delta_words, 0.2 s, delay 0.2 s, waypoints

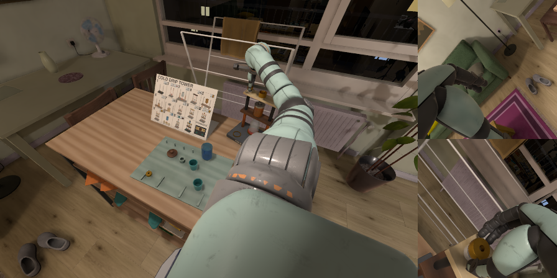R 202 415 756, 0 100 -1, 33 1 94, 31, tips 13 18 105, 20 61 106, 6 61 105. L -562 171 -151, 0 100 0, 89 0 -45, 81, tips 13 10 103, 18 -89 104, 3 -90 105. Base. Head -63 46. Camera 699, 0 72 70, 100 0 0

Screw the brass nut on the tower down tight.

R left 1 up 1 away 2 ccw 46 open 1t499500500i500500500m500500500 L left 1 tipaway 0 B500500500 E501500
